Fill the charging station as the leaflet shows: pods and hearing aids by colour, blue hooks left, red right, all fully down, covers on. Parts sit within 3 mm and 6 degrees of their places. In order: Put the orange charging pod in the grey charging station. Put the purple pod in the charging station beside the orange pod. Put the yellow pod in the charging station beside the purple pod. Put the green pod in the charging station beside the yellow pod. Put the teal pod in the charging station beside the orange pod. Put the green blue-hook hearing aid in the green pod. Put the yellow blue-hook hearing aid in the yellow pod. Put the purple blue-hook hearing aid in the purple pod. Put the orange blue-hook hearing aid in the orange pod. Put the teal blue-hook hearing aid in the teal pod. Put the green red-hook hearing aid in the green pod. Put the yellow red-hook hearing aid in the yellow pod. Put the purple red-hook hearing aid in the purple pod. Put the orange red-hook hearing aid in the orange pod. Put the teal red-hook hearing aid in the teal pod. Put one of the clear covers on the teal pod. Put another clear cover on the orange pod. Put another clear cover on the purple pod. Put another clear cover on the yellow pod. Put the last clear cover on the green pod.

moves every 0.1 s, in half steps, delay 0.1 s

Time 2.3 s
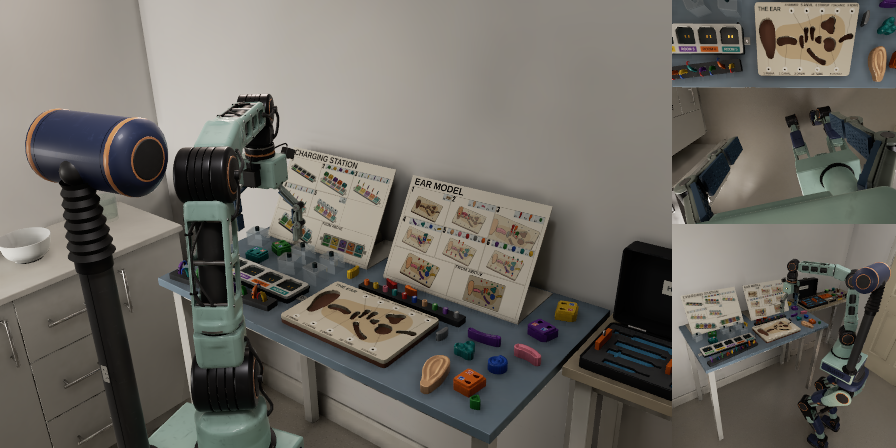C523 R454654602500600500590500456138e444588515

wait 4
R511506488500502500460
R525514472500504500460
R547526445500508500460
R563536424500510500460
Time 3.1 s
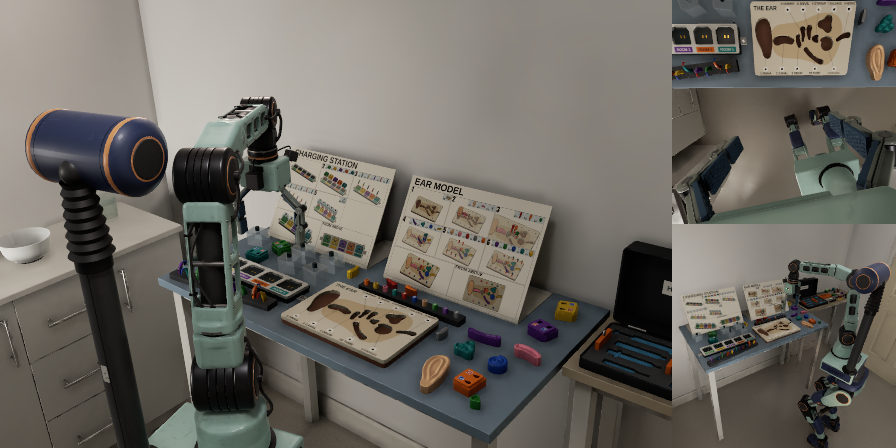C523 R457656599500600500589500455132e444588512

R576542410500512500460
R583544404500512500460e509500429
R585546403500514500470e508504435
R583546404500514500500e502506443
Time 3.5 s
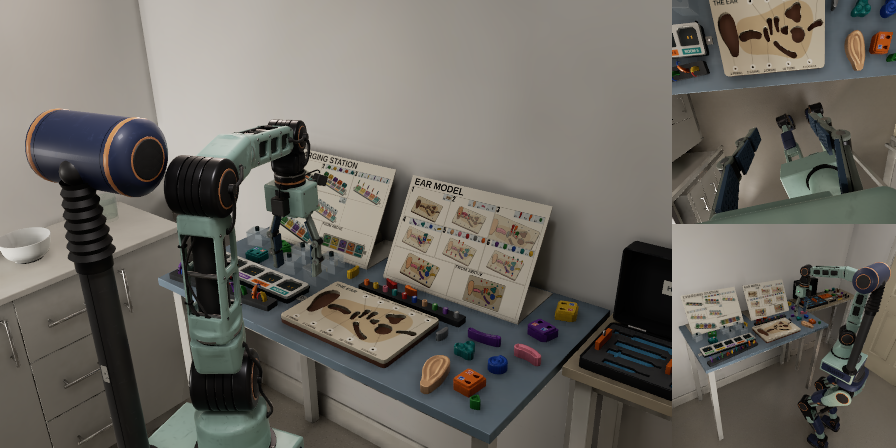C523 R473665581500600500585500447077e445587497

R585546403498514499500e497506453
R583546404498512499500
R583546404498512499500
R585546403499514498500
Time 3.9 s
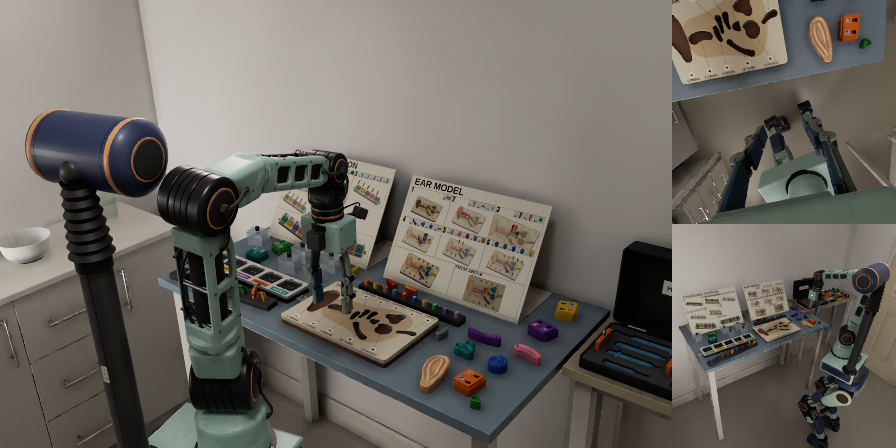C523 R491675560499600501579501439062e445588487

R586546402499514498500
R586548402497514497500
R585548405497514497500
R583546405499512498500
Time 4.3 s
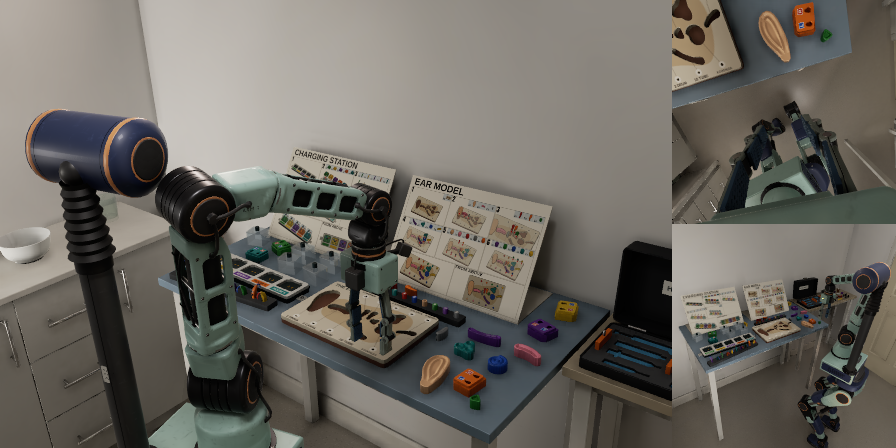C523 R510686538499600501572501431062e445588486

R575544414499512498500
R563540430497510497500
R542530457497506497500
R523520479
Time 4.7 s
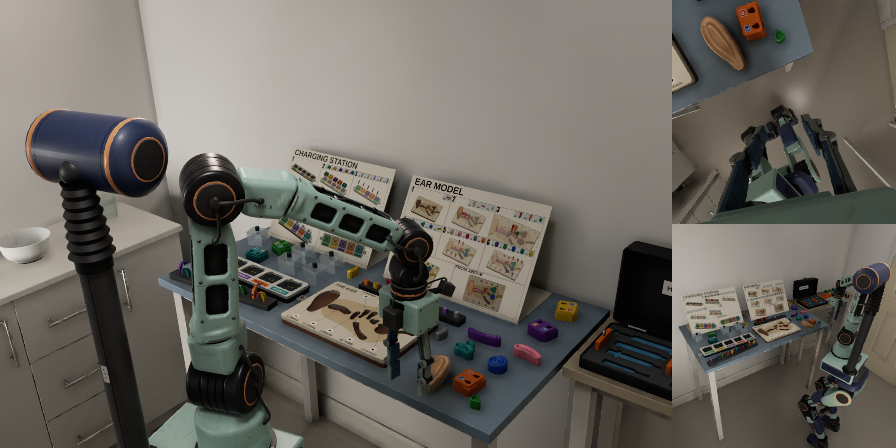C523 R525696520499600501566502425062e449587499

R510510493
hold
hold
hold
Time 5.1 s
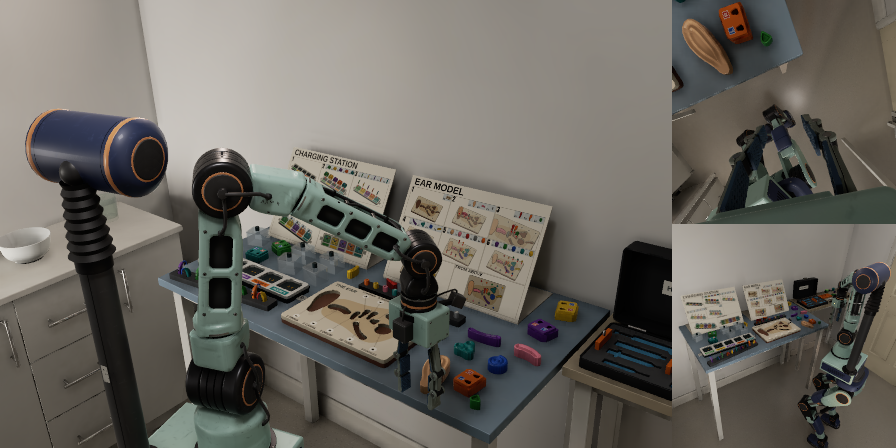C523 R528698517500600500565501424062e452587504

B503499500
B513498500
B527495500
B540493500
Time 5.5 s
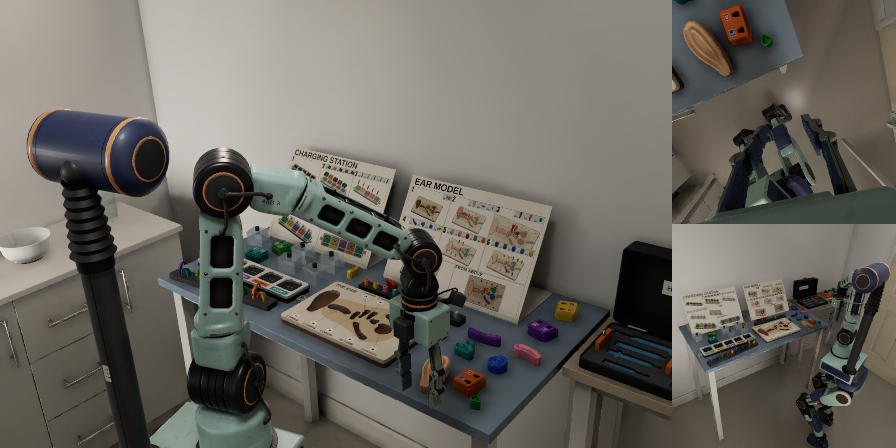C523 R529698518500600500565500424062e453587505

B550491500
B556490500
B559489500
B558490500
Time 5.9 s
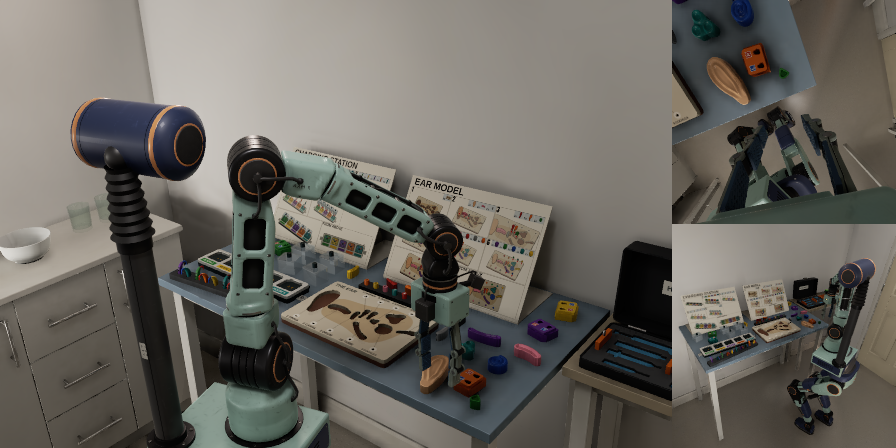C523 R544698538500600500565500424062e469587527

B553491500
B545492500
B534493500
B521496500
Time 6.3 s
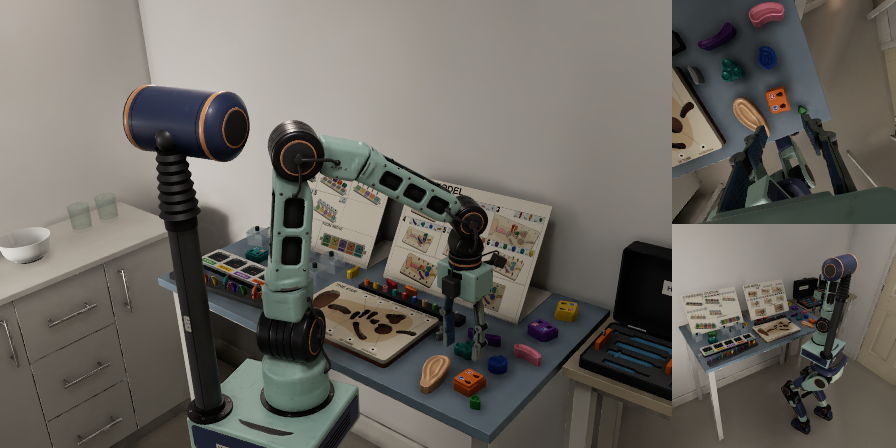C523 R556698555500600500565500424062e479587541

B508499500
hold
hold
hold
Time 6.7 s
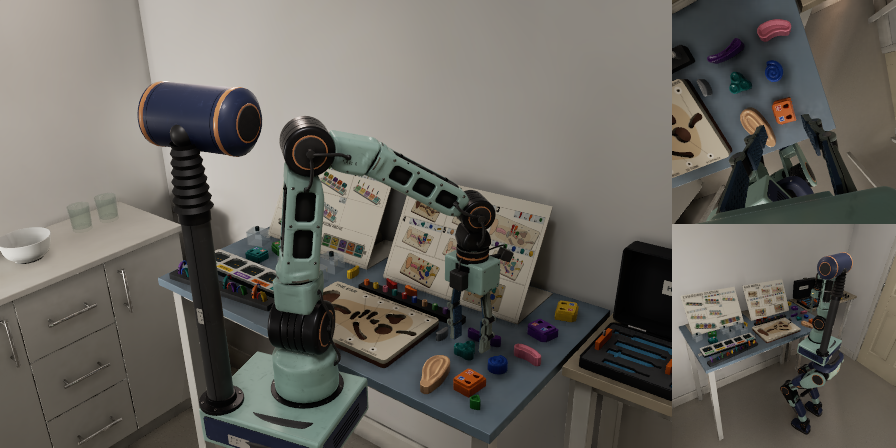C523 R559698559500600500565500424062e483587546

hold
R500502500
R500512500
R499526502
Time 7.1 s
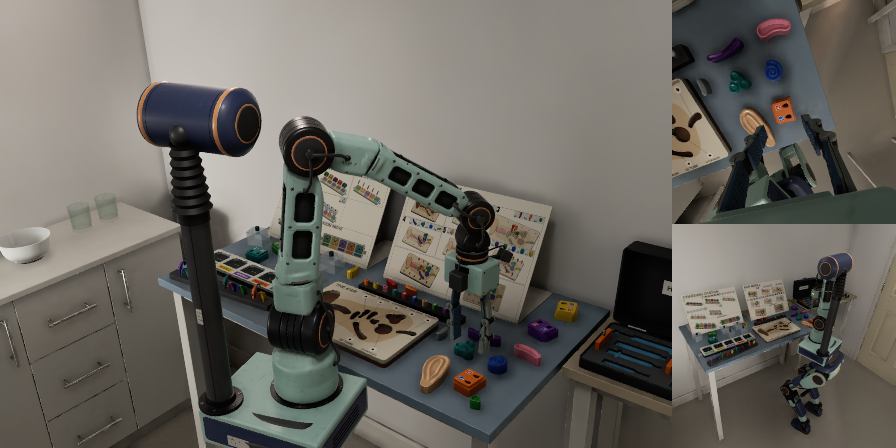C523 R559699559500600500565500424062e483587546

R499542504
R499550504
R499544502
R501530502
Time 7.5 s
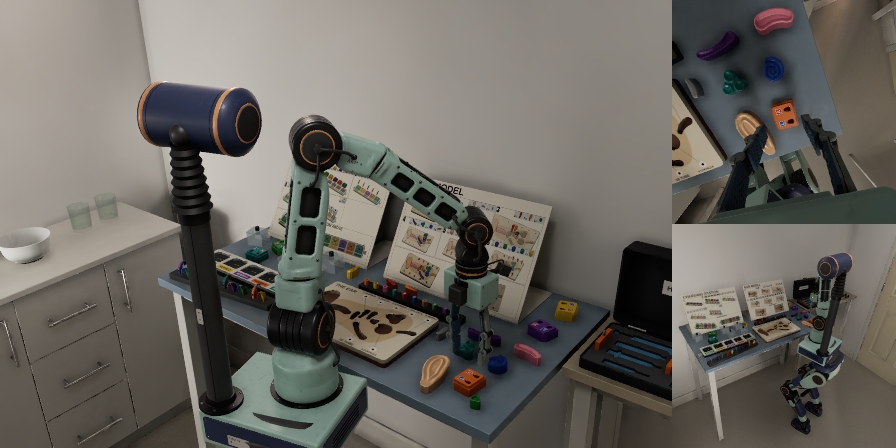C523 R559709560500600500565500424062e487589555

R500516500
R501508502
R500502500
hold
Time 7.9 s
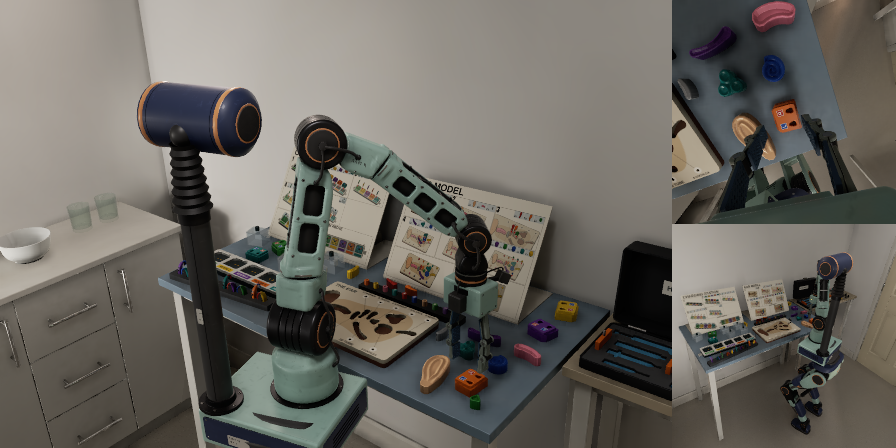C523 R559711560500600500565500424062e489589557

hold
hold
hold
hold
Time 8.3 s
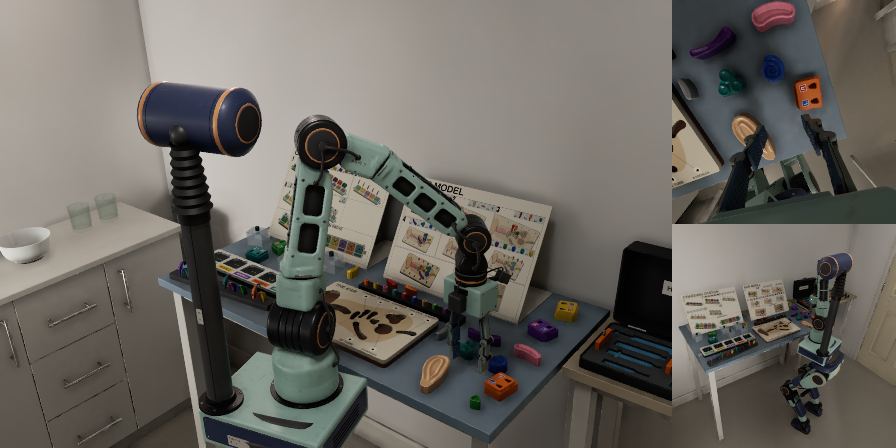C523 R559711560500600500565500424062e489589557

R513498496
R531494491500502500500
R550492486500504500500
R559492481500506500500
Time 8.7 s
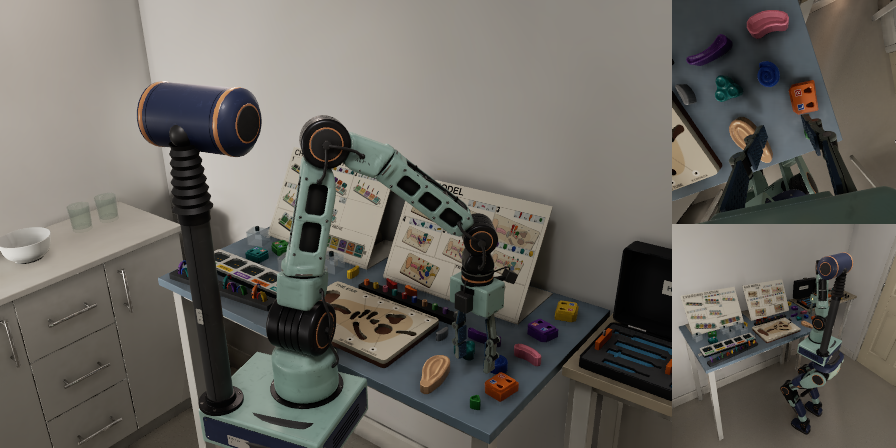C523 R564710558500600500564500424062e491590560

R551498483500506500500
R536502488
R519504494499502498500
R508504498
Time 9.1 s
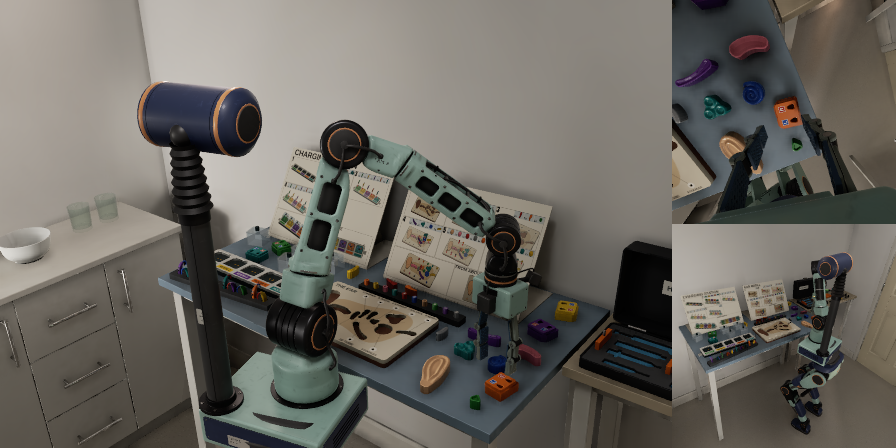C523 R573710555499600500562501422062e499594566

hold
hold
hold
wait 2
R506514498
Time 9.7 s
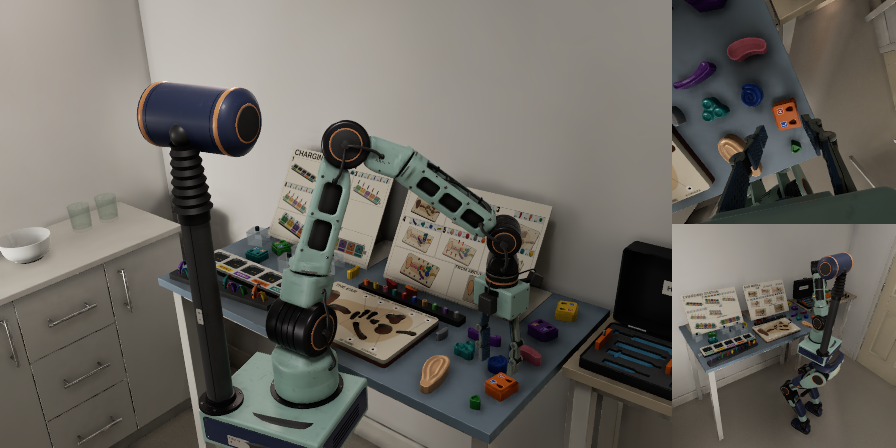C523 R574711555500600500562500421062e500594567

R512528497
R510546497
R504556499
R500544500
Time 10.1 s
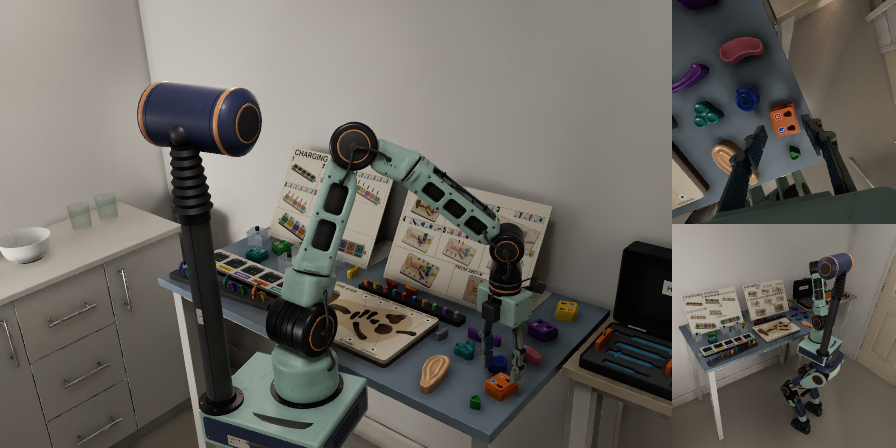C523 R575718555500600500562500421062e507598571

R500526500
hold
hold
R500500500
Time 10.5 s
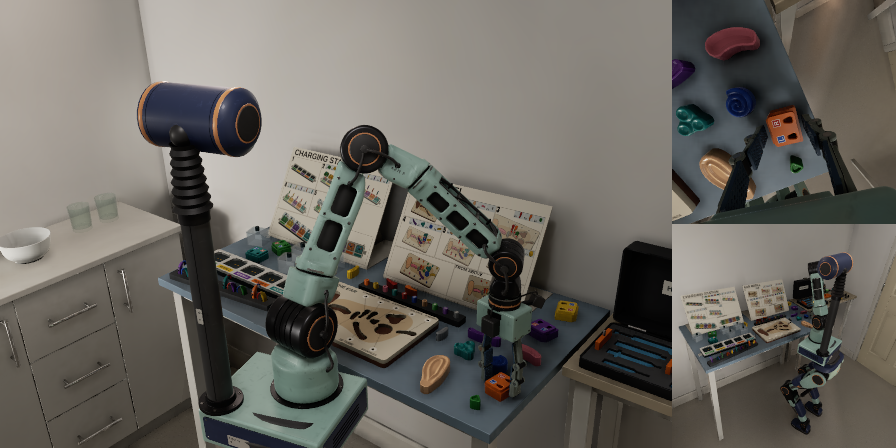C523 R575723555500600500562500421062e509599571

hold
R500500500500500500460
R500500500500500500460
R500500500500500500460
R500500500500500500460
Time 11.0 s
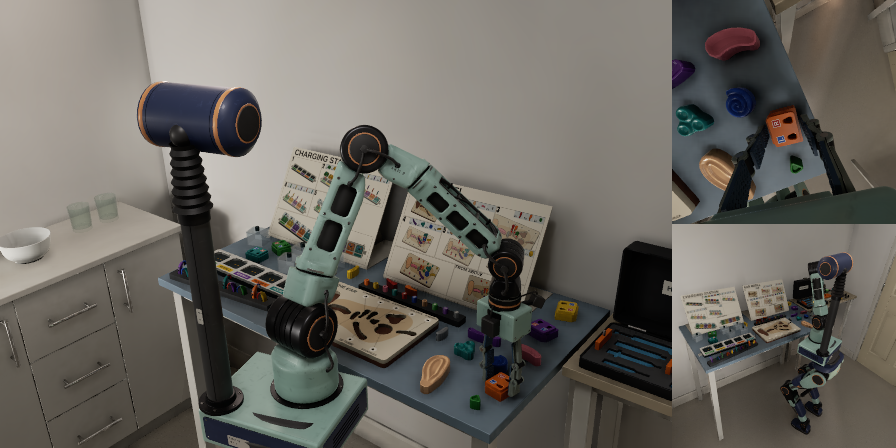C523 R575723555500600500562500421051e509599571

R500500500500500500490
R500500500500500500490
R500496500500500500490
R500482500
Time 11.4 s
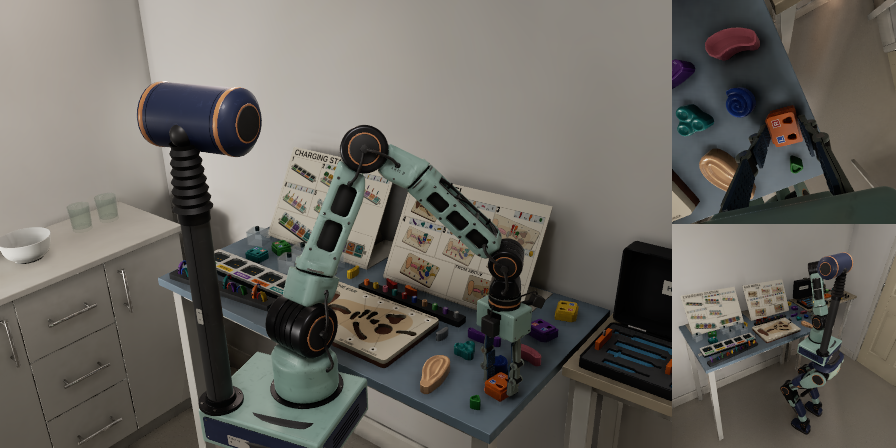C523 R575723555500600500562500421049e509599571

R497464503500502500500e476490496
R477450521500508500500
R453446547500514500500
R427464571500520500500
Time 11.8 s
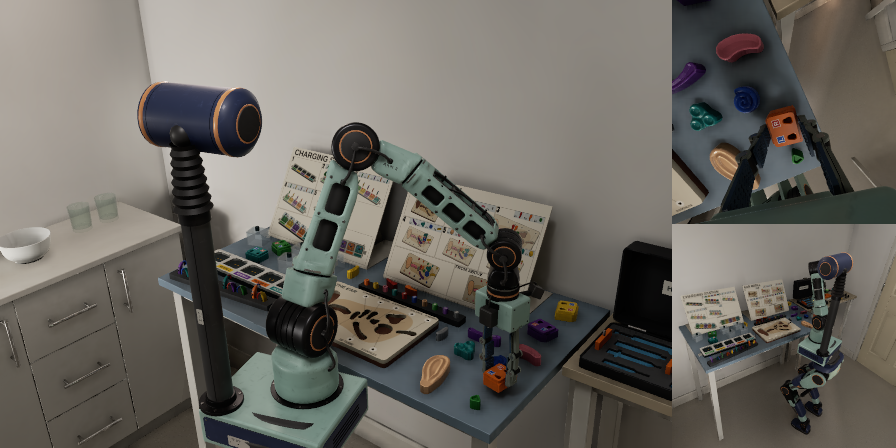C523 R574716557500600500559500420049e502596570

R411486588501526502500
R405498596501528502500
R401500597501528502500
R401500597501528504500
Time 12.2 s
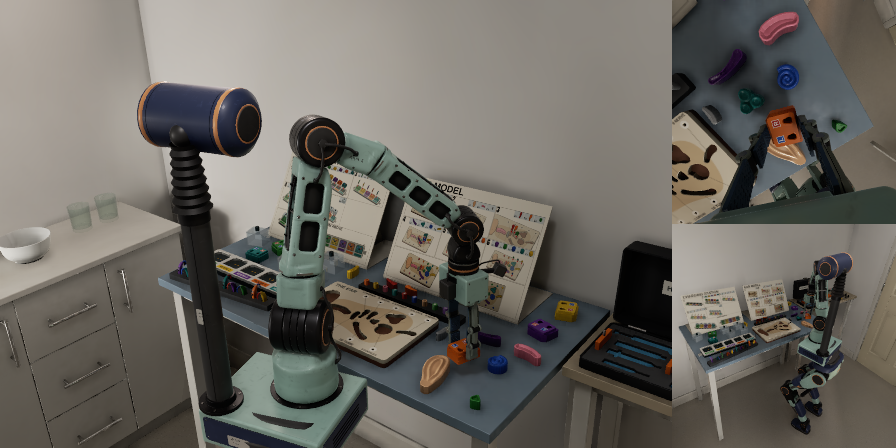C523 R555711575501600500544499410049e485589560

R403500596501530504500
R403500596501530502500
R399500598502530501500
R401500597502530501500
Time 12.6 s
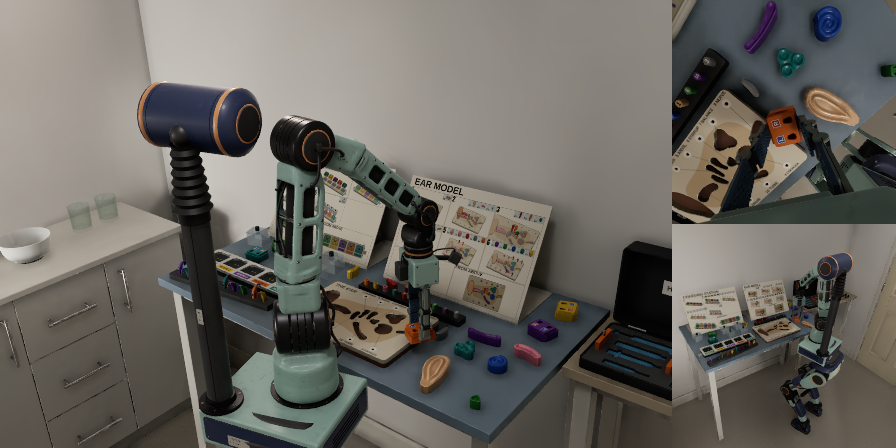C523 R534712595501600499524499403049e480588552

R401500599502530501500
R401498599502528501500
R401498597503528503500e465506552
R403500598503530503500e457510560
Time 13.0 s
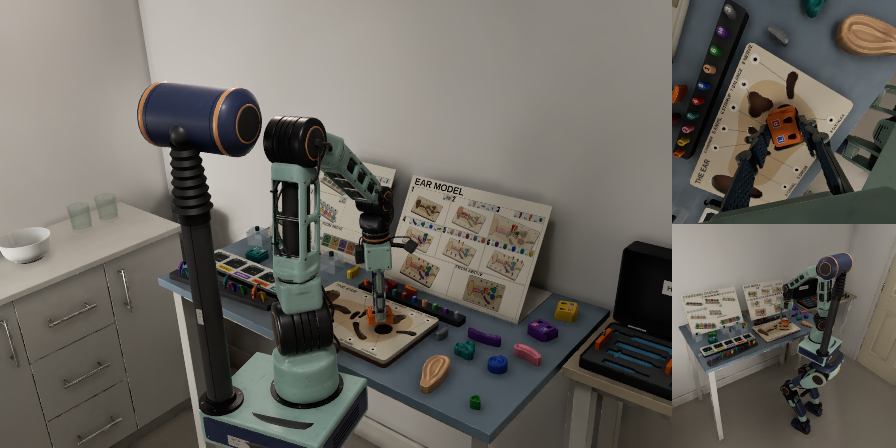C523 R512712617501600499502499400049e477588557

R402500601501530502500e454516563
R401500599501530502500
R400500600502530501500
R401502599502528501500
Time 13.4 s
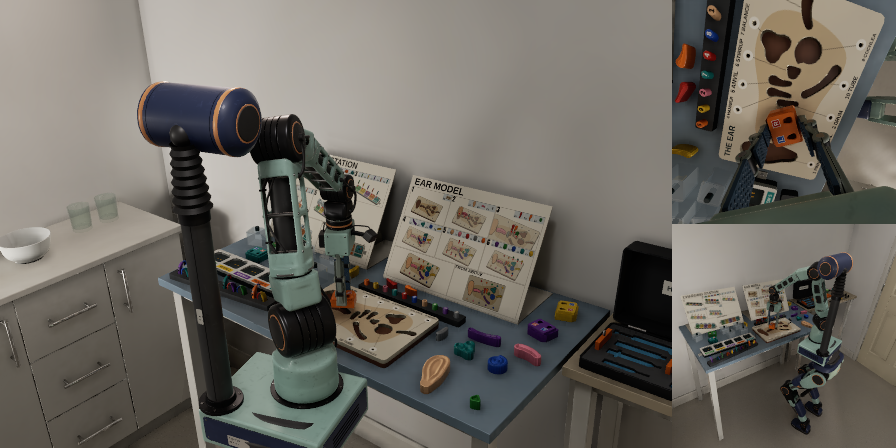C523 R491711638501600499480499402049e467591570

R401502599502528501500
R401502599502528501500
R401500599502530501500
R401500597501530502500
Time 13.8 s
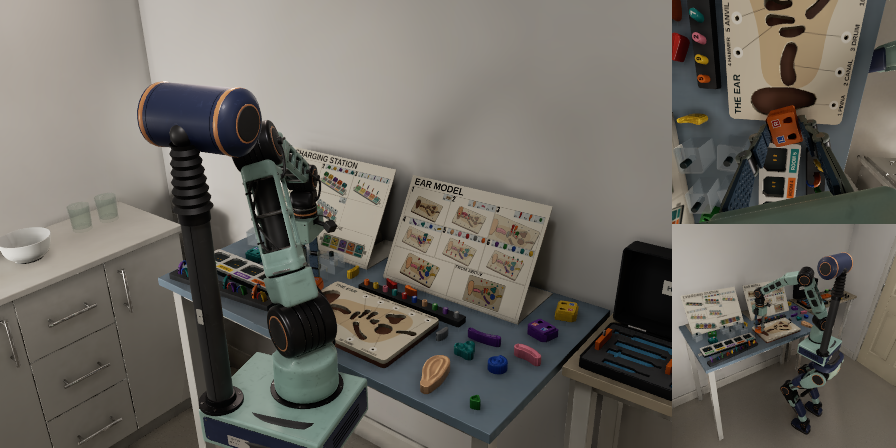C523 R470711659501600499459500409049e454599584

R403500596502528501500
R415504587502524501500e451560556
R429504572502522501500
R449506554502516501500
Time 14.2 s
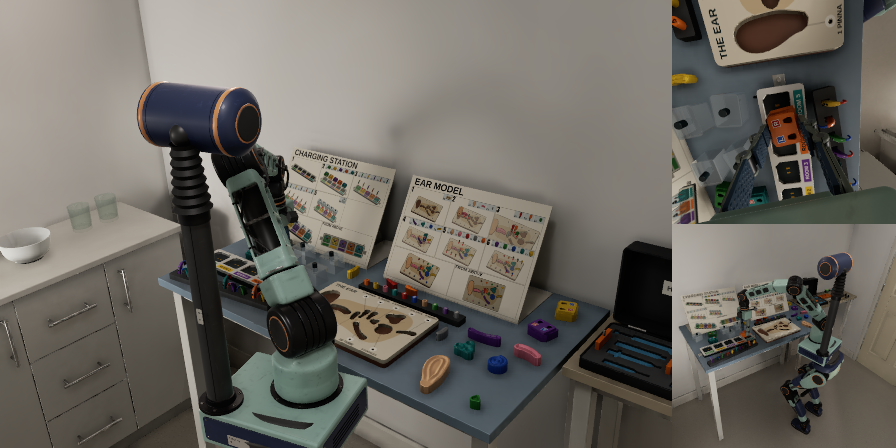C523 R447712681501600499439500421049e441615600

R469506536502510501500
R485506519
R494504508501502502500
R499502502
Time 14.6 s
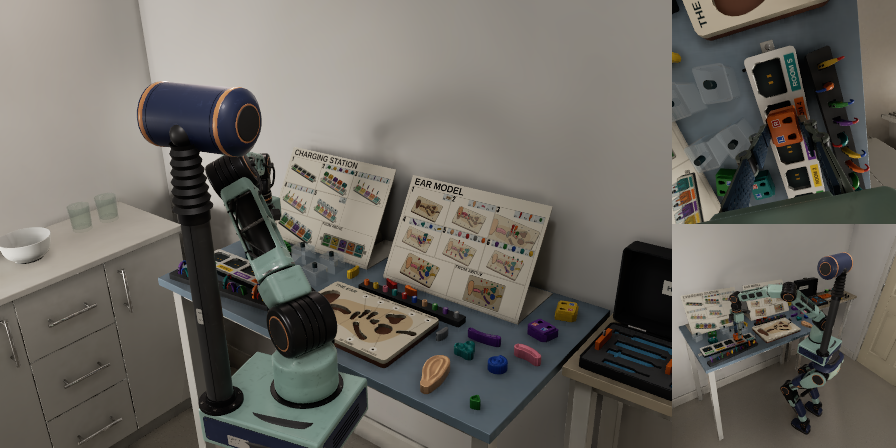C523 R441713687500600500434500425049e439619603

hold
hold
hold
hold
R510510499499500498500
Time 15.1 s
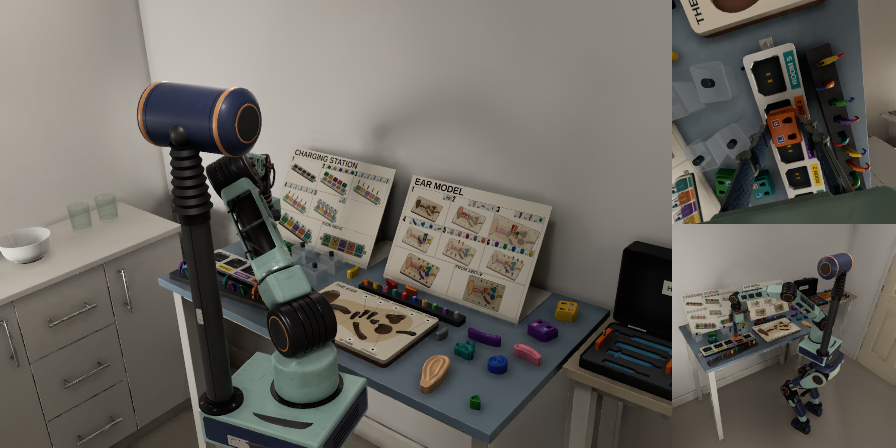C523 R440713688500600500434500425049e439619603

R516520498
R512526499
R504526499500502500500
R499522498
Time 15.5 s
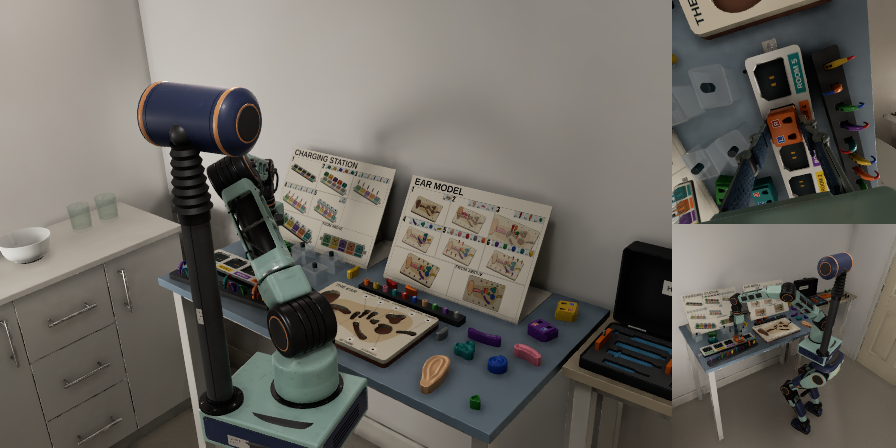C523 R443717687500600500434500425049e439620604

R500516500
hold
hold
R500506500500500500513
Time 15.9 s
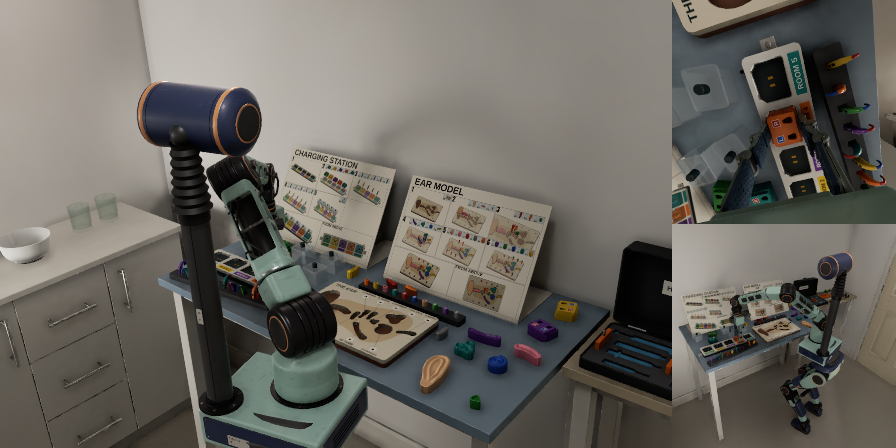C523 R443720687500600500433500426049e439621605

hold
hold
hold
R500490500
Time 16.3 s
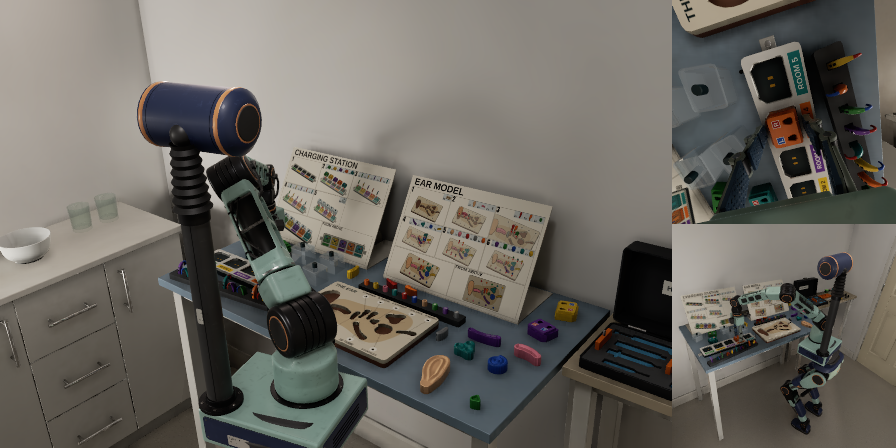C523 R443721687500600500433500426062e439621605

R500472500
R511448495
R534426482
R567430466500502500500
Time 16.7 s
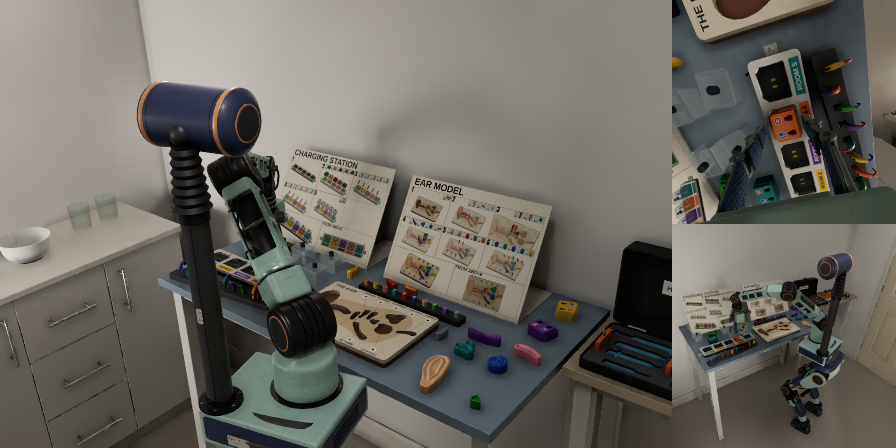C523 R444713686500600500433500426062e440618603

R601458452500506500500
R619486445498506501500
R627498441498506501500
R624500439499506498500
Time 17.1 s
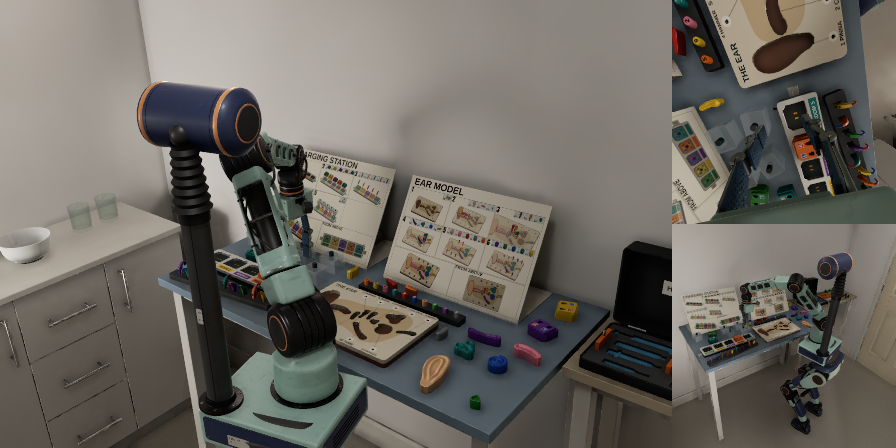C523 R467705676500600500431500428062e449608595

R620500441499506498500e537476477
R625500441498506499500e539480483
R627500441498506499500e542484488
R626498439499506498500e545486489
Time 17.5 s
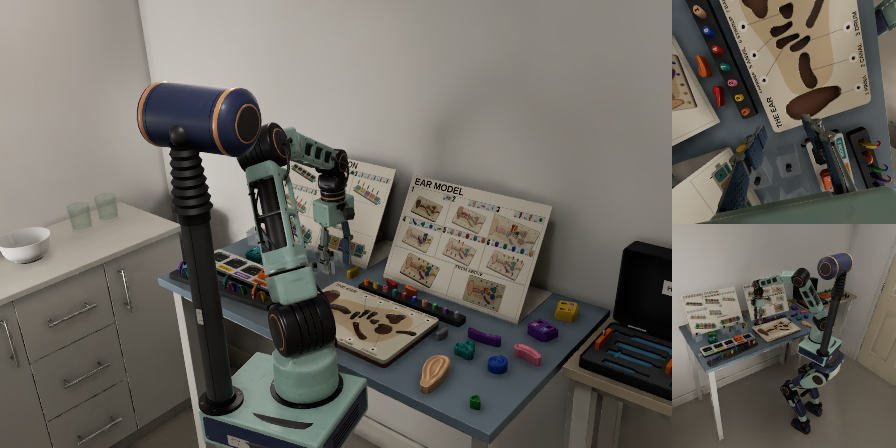C523 R497705661500600500427500432062e461600589

R624500439500506500500e544490494
R623500442500506500500
R625500441499506498500
R622500440499506498500
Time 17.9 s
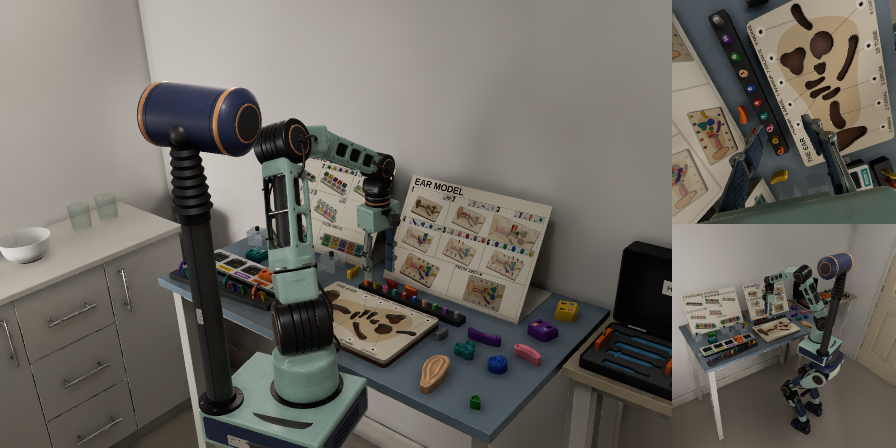C523 R524705648500600500424500435062e471599588

R624500439499506498500
R624500439499506498500
R623500442
R625498441499506498500
